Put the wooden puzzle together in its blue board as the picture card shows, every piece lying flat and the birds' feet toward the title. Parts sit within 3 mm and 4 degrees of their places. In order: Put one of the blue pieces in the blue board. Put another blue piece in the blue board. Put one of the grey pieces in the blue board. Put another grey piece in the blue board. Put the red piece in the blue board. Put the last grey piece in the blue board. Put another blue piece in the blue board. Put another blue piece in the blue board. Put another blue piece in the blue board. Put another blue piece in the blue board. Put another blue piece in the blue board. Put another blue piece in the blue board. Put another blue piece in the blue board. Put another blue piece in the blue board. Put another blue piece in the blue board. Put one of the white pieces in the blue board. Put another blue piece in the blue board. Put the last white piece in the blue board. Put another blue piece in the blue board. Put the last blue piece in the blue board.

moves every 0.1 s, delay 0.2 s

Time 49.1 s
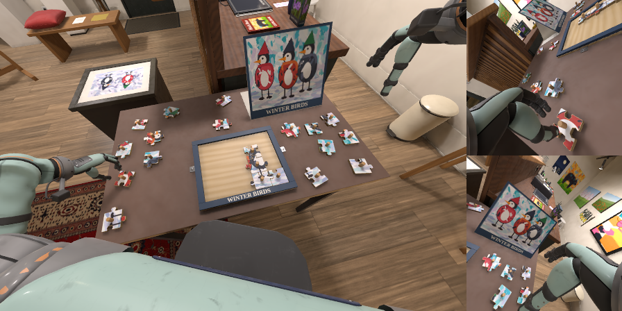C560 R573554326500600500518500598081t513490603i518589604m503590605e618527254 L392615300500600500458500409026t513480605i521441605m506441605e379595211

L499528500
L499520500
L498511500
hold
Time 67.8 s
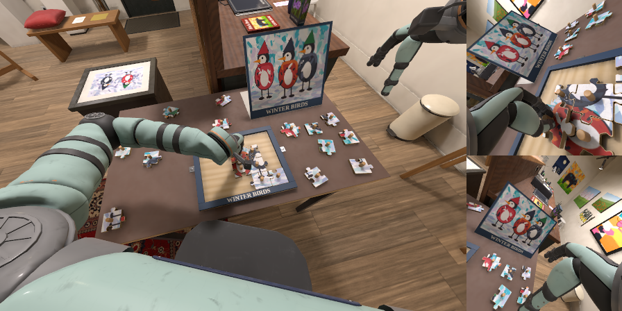C560 R573553326500600500518500598081t513490603i518589604m503590605e617526254 L497620320499600500466500406003t513468604i520454605m505451605e410574307

hold
L499502501501501500500
L499504501502501501500
L499505500
L498505500
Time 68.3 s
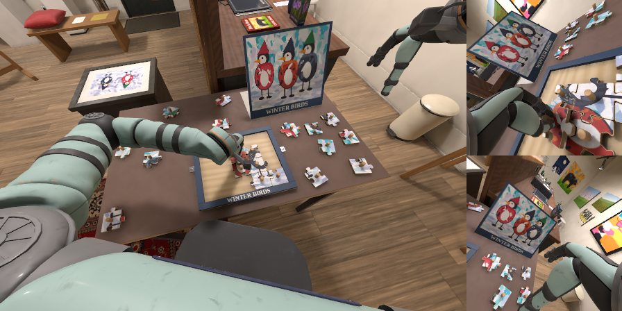C560 R573553326500600500518500598081t513490603i518589604m503590605e617526254 L496621320499600501466501406003t513468604i520454605m505451605e410574307

L498505501
L498505501
L499506500500501500500
L499506499
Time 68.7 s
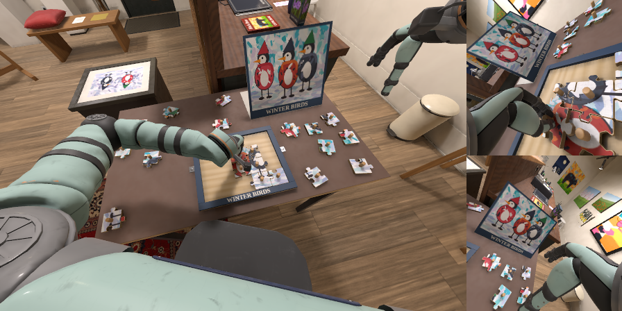C560 R573553326500600500518500598081t513490603i518589604m503590605e617526254 L496622321498600502465501406003t513468604i520454605m505451605e410575307

L499504499
hold
hold
Lt500494498i500503499
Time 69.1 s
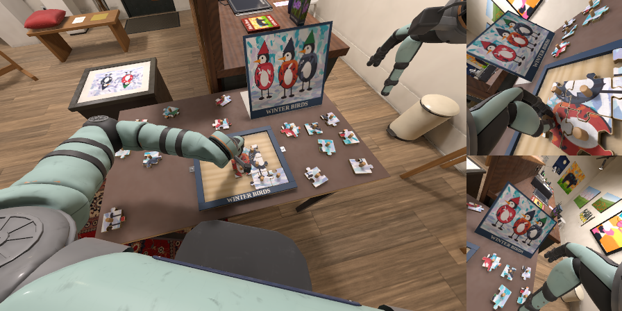C560 R573553326500600500518500598081t513490603i518589604m503590605e617526254 L497624320498600502465501406003t513468604i520454605m505451605e411576307

L498501500500501500500t500498500i500501500m500502500
Lt500501500i500499500m500499500
Lt500501500i499499500
Lt500502500i500498500m500498500
L498498500t500502500i500497500m500497500
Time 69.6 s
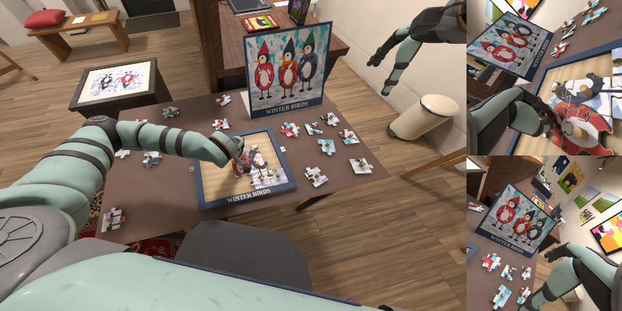C560 R573553326500600500518500598081t513490603i518589604m503590605e617526254 L497624320498600502464501407006t513470605i520453606m505450605e411576307

L498490500t500505500i500493500m500494500
L498482501t500509500i500490500m500492500
L496478505500504500500m500495500
L494480511500510500500
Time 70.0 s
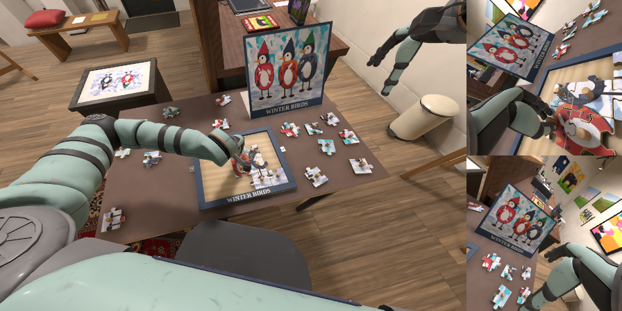C560 R573553326500600500518500598081t513490603i518589604m503590605e617526254 L497621320498600502464501407015t513474605i520447605m506445605e410575307

L490489520499517500500
L486498527499524500500
L485501532499529500500
L484501534499531500500
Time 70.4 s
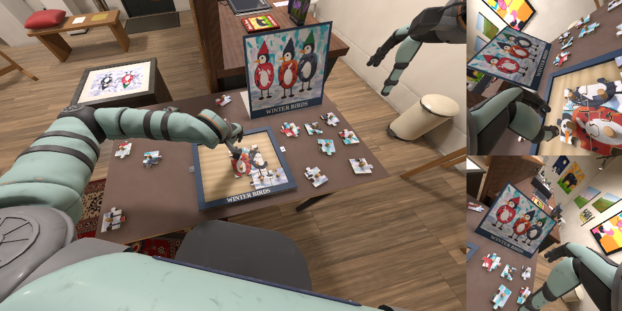C560 R573553326500600500518500598081t513490603i518589604m503590605e617526254 L494614327498600501446500416026t513480605i520441606m506441605e404568307

L484501535499531499500
L484501536499532499500
L483501536500532500500
L484500535500531499500
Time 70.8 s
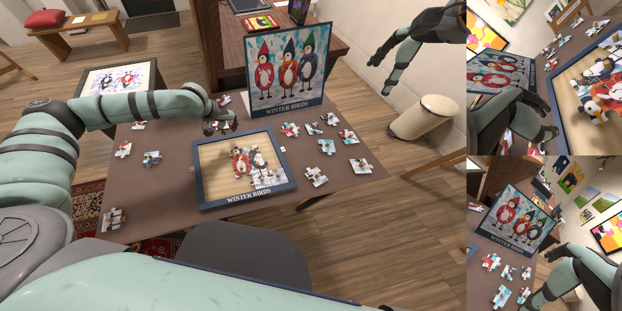C560 R573553326500600500518499598081t513490603i518589604m503590605e618526254 L488614342498600500414499449026t513480605i520441606m506441605e396561305

L486500531500529499500
L488501527500526499500
L490504519500520499500
L493506512500513500500
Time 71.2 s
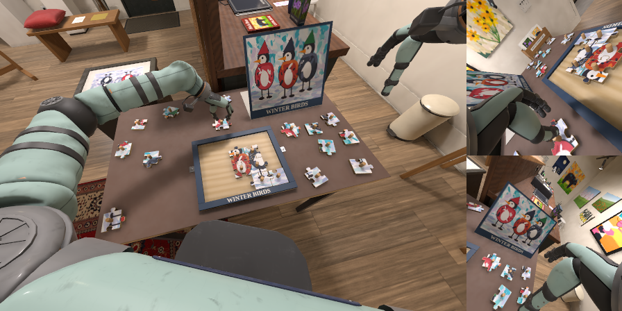C560 R573553326500600500518500598081t513490603i518589604m503590605e618526253 L481614357500600500400500492026t513480605i520441606m506441605e401562307

L496504505
hold
hold
hold
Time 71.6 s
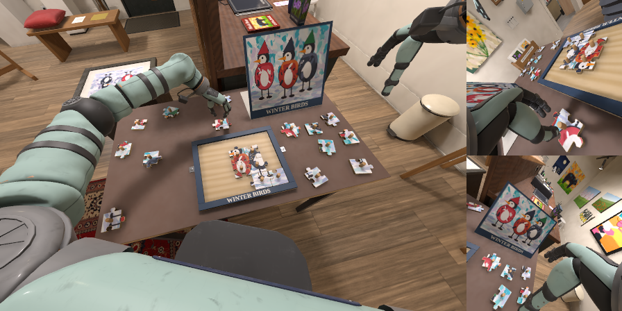C560 R573553326500600500518500598081t513490603i518589604m503590605e617526253 L479615362500600500400500509026t513480605i520441606m506441605e408565310

L499501500
hold
L500501499
hold
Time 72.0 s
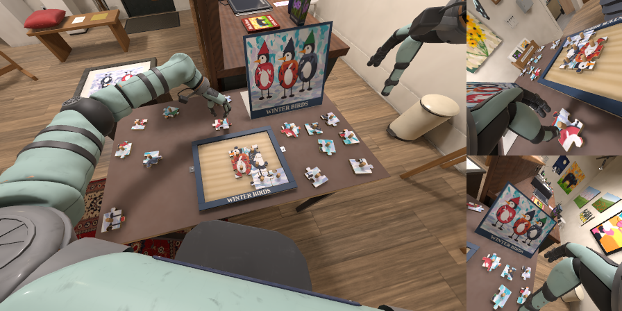C560 R573553326500600500518500598081t513490603i518589604m503590605e618526253 L479615362500600500400500508026t513480605i520441606m506441605e409565310

hold
hold
L498515500
L498529500500501499500
L499527500
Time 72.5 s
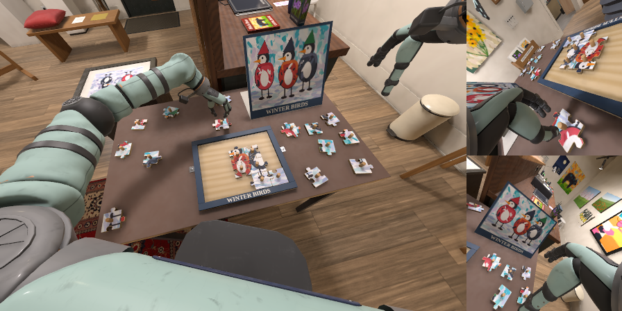C560 R573553326500600500518500598081t513490603i518589604m503590605e617526253 L480615362500600500400500508026t513480605i520441606m506441605e409565310

L499519500
L498511499
hold
hold
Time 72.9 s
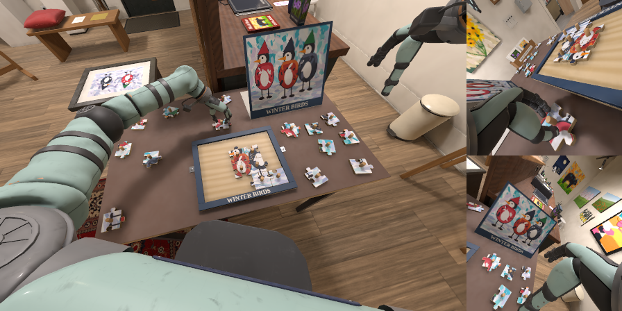C560 R573553326500600500518500598081t513490603i518589604m503590605e617526253 L480625362501600500400501509026t513480605i520441606m506441605e411571309

hold
Lt500495500i500504500m500503500
Lt500493500i500506500m500505500
Li500506500m500505500
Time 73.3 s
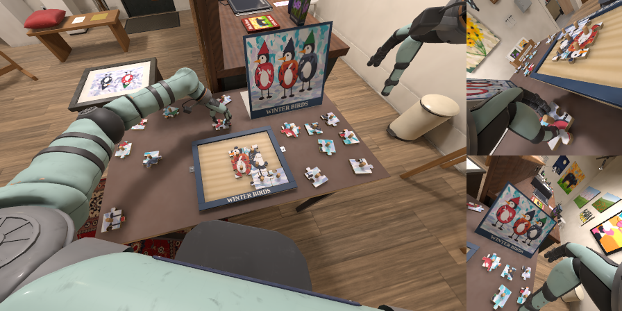C560 R573553326500600500518499598081t513490603i518589604m503590605e617526253 L479626362500600500400500509026t513480605i520441606m506441605e411571309

Lt499494500i500506500m500506500
Lt499495500i500506500m500506500
Lt500495500i500506500m500506500
Lt500494500i500506500m500506500
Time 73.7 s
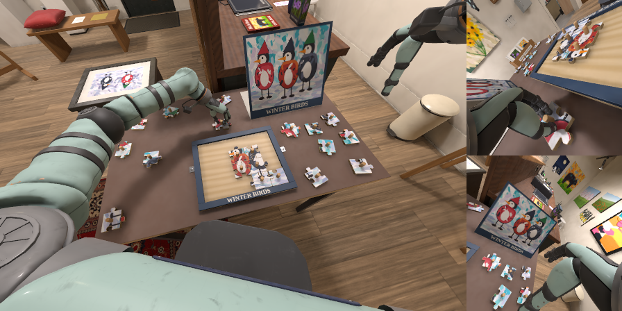C560 R573553326500600500518500598081t513490603i518589604m503590605e617526253 L479626362500600500400500509011t513472605i520449606m506448606e411571309

Lt500498499m500501499
Lt501494497i499503498m500502498
Lt501490496i499504498m499504497
Lt501489496m499505498
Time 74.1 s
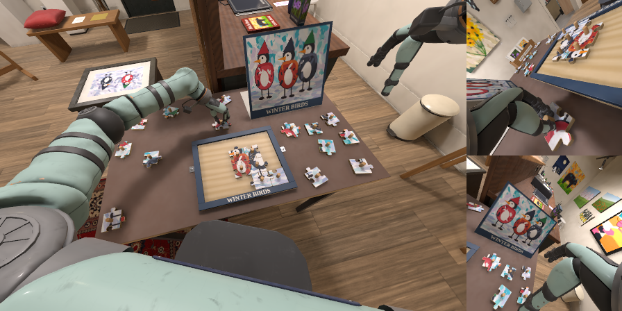C560 R573553326500600500518500598081t513490603i518589604m503590605e617526253 L479626362500600500400500509006t512471605i521453606m506451606e411571309

Lt501491497
Lt501492498
hold
hold
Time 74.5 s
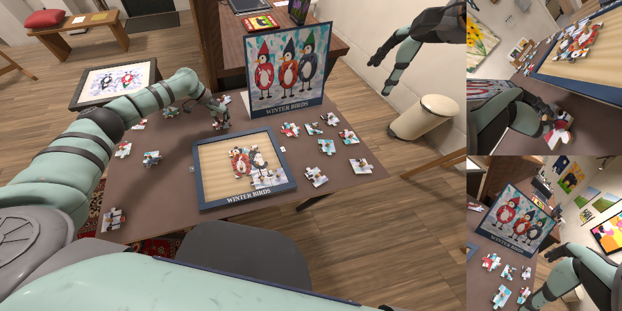C560 R573553326500600500518500598081t513490603i518589604m503590605e617526253 L479626362501600500400501509004t513469604i521453606m505452605e411571309

L499500500
L499498500t501491497i498504498
L499493499
L499487497
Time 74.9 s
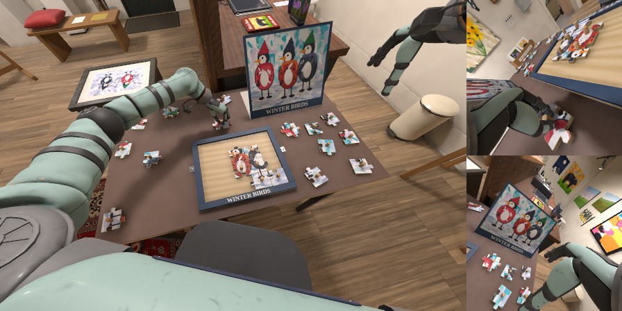C560 R573553326500600500518500598081t513490603i518589604m503590605e617526253 L479626362500600500400501509004t513469604i520454605m505452605e411571309

L500480490500499500500
L500476480e489481501
L502480465500499500500
L503487452
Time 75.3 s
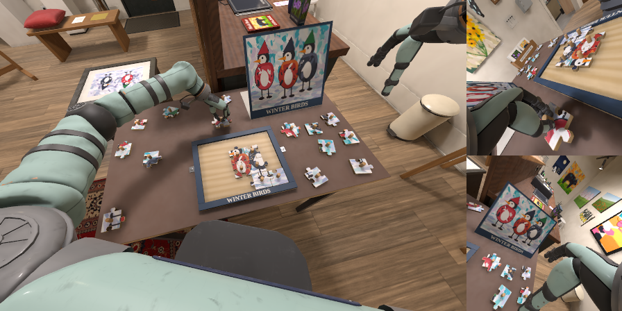C560 R573553326500600500518500598081t513490603i518589604m503590605e617526253 L480619359500600500400500508004t513469604i520453605m505451605e408568309

L503495443499499499500
L504500439499498499500
L505501438499498500500
L504501439499498500500
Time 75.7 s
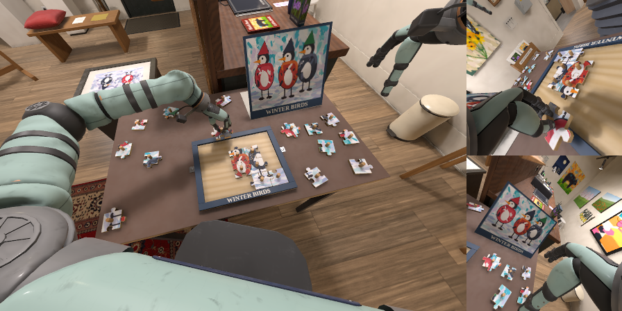C560 R573553326500600500518500598081t513490603i518589604m503590605e618526253 L482614338500600501400500506004t513469604i520453605m505451605e396562304

L504501443
L503502450499499499500
L501505463
L499508476
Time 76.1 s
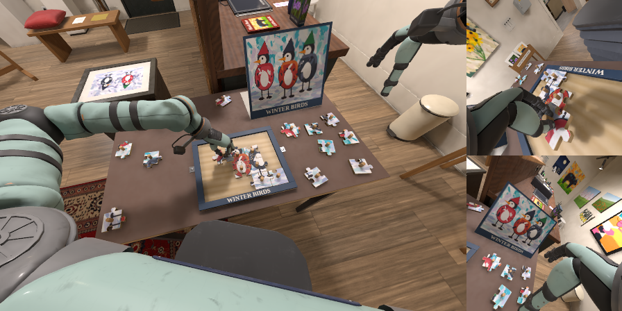C560 R573554326500600500518500598081t513490603i518589604m503590605e618527254 L485614312500600501400500503004t513469604i520453605m505451605e388560299

L498515488499500500500
L498519496
L498514500t500492497
hold
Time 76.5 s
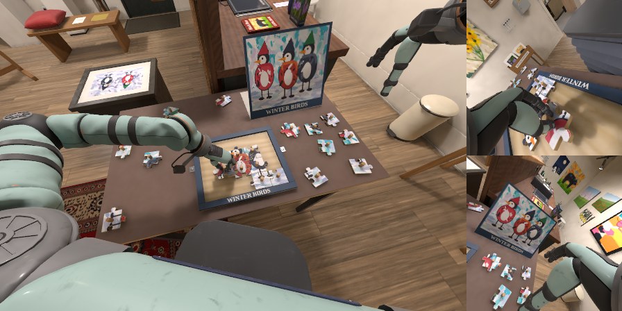C560 R573554326500600500518500598081t513490603i518589604m503590605e618527254 L485618303500600500400500503004t513469604i520453605m505451605e387563297

hold
hold
L498503500500503498500
L498506500501505496500
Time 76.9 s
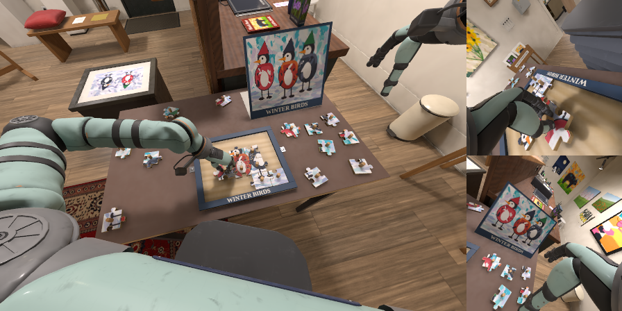C560 R573554326500600500518500598081t513490603i518589604m503590605e618527254 L485621303500600500400500503004t512469604i520453605m505452605e387565297

L498506501501504497500
L498504500
L498505499
L498505500
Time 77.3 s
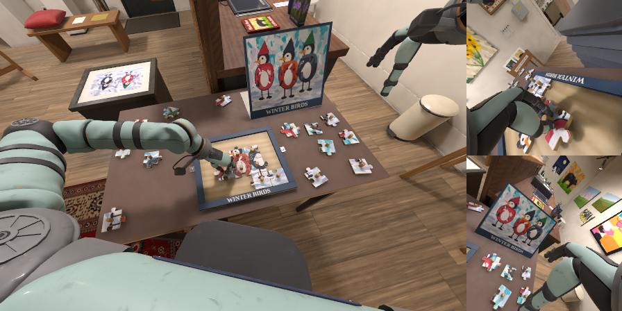C560 R573554326500600500518500598081t513490603i518589604m503590605e618527254 L485622304503600501400503508004t512469604i520453605m505452605e386566296

L498506500
L498506500
L498504500
hold
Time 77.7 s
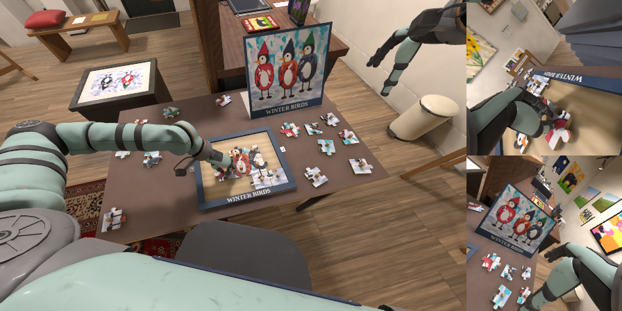C560 R573554326500600500518500598081t513490603i518589604m503590605e618527254 L485624303504600501400503508004t512469604i520453605m505452605e387567296

hold
Lt499494498i500503499m500504498
L498501500501499499500t500498500i500501500m500501500
Lt500501500i500499500m500499500
L498501500500500500500t500501500i499498500m500499500
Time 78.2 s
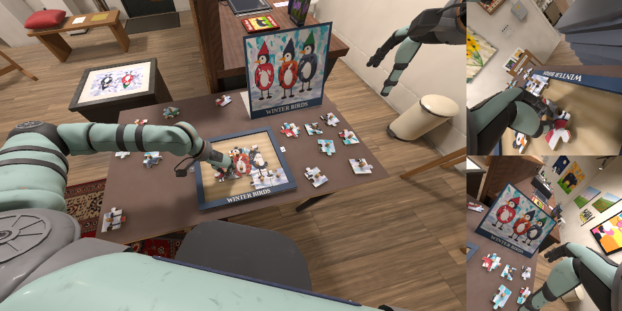C560 R573554326500600500518500598081t513490603i518589604m503590605e618527254 L485625303503600501400503508004t512469604i520453605m505451605e387568296

L498500500t500502500m500498500
L498498500t500502500i500498500m500497500
L498490500t500505500i500494500m500494500
L499482501t501508500i500491500m500492500
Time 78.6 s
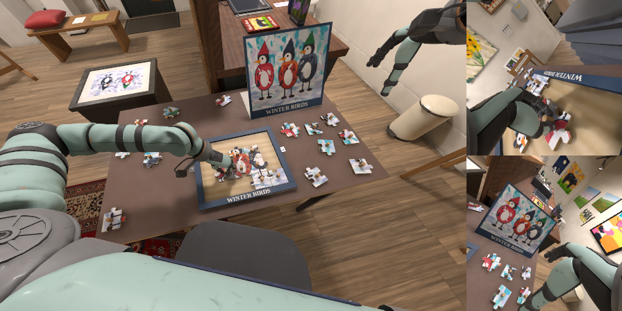C560 R573554326500600500518500598081t513490603i518589604m503590605e618527254 L485625303504600502400504507008t512471605i519451605m505450606e387568295

L505478505499498500500i500492500
L513479511499495500500m501497500
L525488519500492500500t500502500
L536497526500488500500
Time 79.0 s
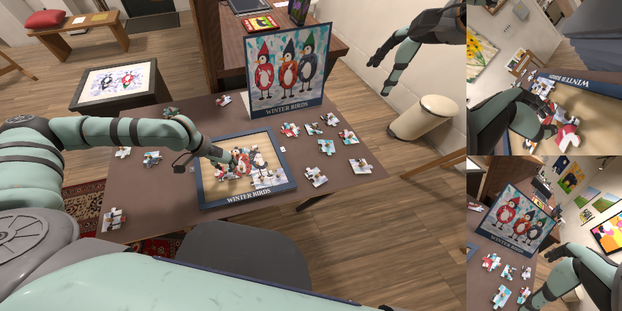C560 R573553326500600500518499598081t513490603i518589604m503590605e618527254 L487617305504600501400504506023t513478605i520443605m505442606e387564297

L542500531499485500500t500501500
L545501533499484500500
L546501534500484500500
L547500534501484500500
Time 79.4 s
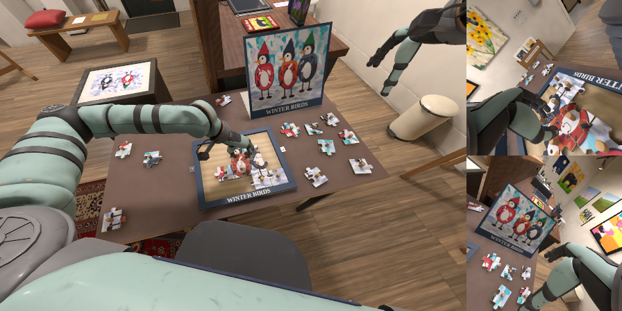C560 R573554326500600500518500598081t513490603i518589604m503590605e618527254 L502614315503600500401503489026t513480605i520441605m506441606e401566306

L547500533501484500500
L546501533501484500500
L546501534501484500500
L546500533501484500500
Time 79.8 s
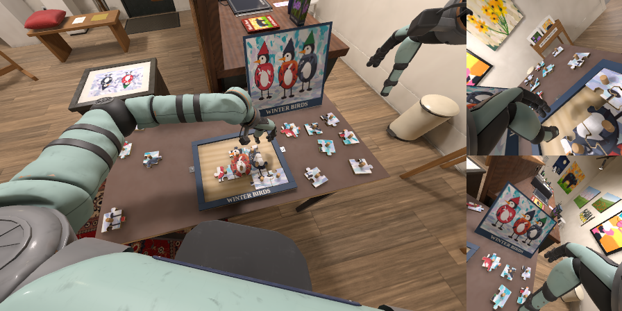C560 R573554326500600500518499598081t513490603i518589604m503590605e617526254 L523614331501600500406501465026t513480604i520441605m506441606e423568313

L543500530501485500500
L537501526501487500500
L525503518501490500500
L514505510501494500500
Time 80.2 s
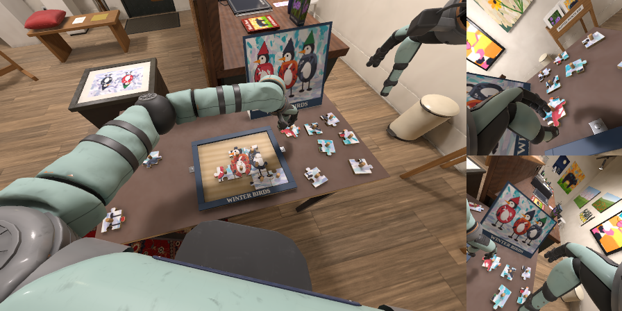C560 R573554326500600500518500598081t513490603i518589604m503590605e617526254 L543614346500600499417500444026t513480604i520441605m506441606e448566313

L505504504501497499500
hold
L498501499
L498500499501500500500
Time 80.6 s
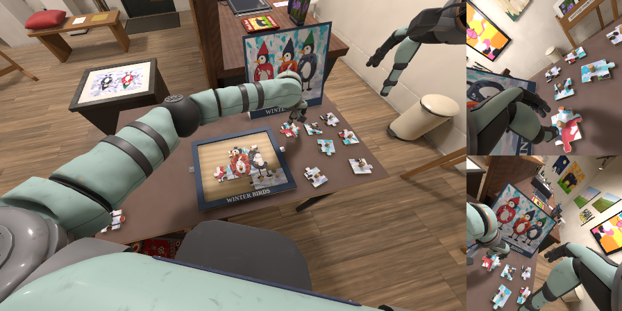C560 R573554326500600500518499598081t513490603i518589604m503590605e617526254 L551615352500600499423499436026t513480604i520441605m506441606e460565311

L498500498
L498502498
L498514498
L498525498
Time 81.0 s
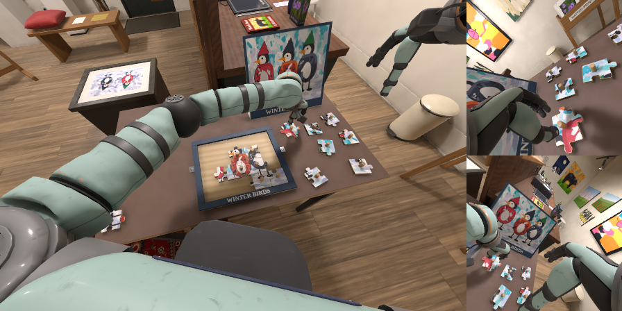C560 R573553326500600500518500598081t513490603i518589604m503590605e617526254 L552616352500600500423500436026t513480604i520441605m506441606e461565310

L498525499
L498519498
L497510498
hold
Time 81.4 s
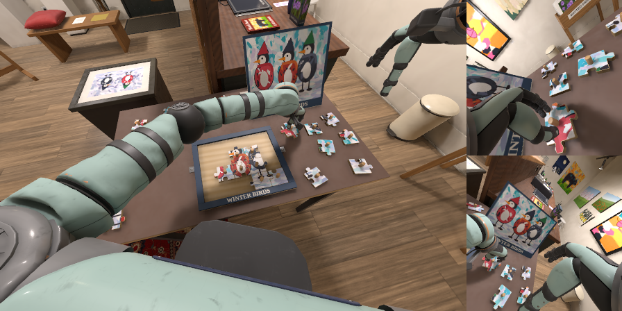C560 R573553326500600500518500598081t513490603i518589604m503590605e617526254 L552624352500600500423500436026t513480604i520441605m506441606e463569308

hold
hold
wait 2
L497498497
hold
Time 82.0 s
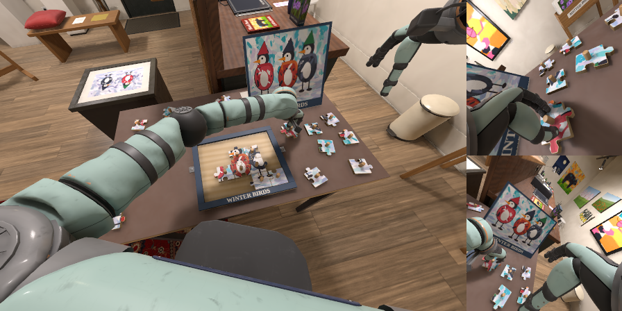C560 R573553326500600500518499598081t513490603i518589604m503590605e617526254 L552627352500600500423500436026t513480604i520441605m506441606e464571307

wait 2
Lt500495500i500505500m500506500
hold
Lt500495500i500505500m500506500
Lt500496500i500505500m500506500
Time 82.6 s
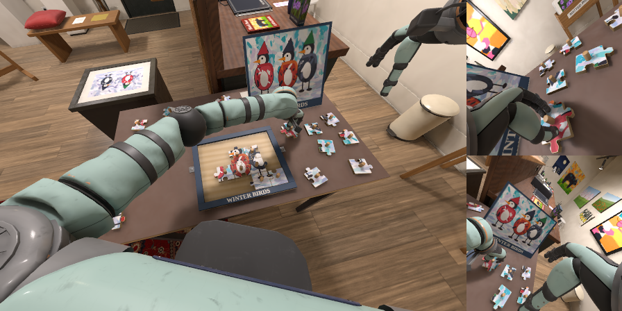C560 R573553326500600500518500598081t513490603i518589604m503590605e617526254 L552626352500600500423500436024t513479605i520442605m506443606e463571308

Lt500496500i500505500m500506500
Lt500496500i500506500m500506499
Lt500495500i500506500m500507499
Lt499500500i500506500m500501500
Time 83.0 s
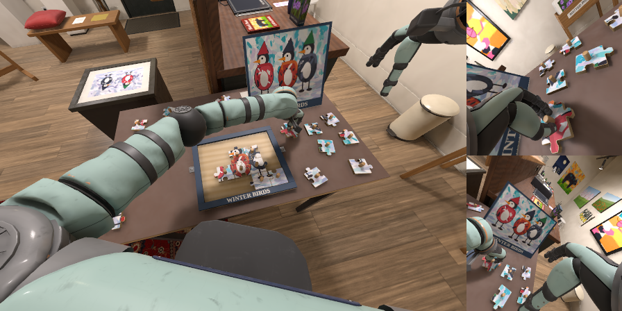C560 R573553326500600500518500598081t513490603i518589604m503590605e617526254 L552626352500600500423500436011t513473605i520449606m506451606e463571308

Lt500498499m500502499
Lt500493498i500502499m499503498
Lt501489497i499503498m499505498
Lt501491497i499502498m499504498
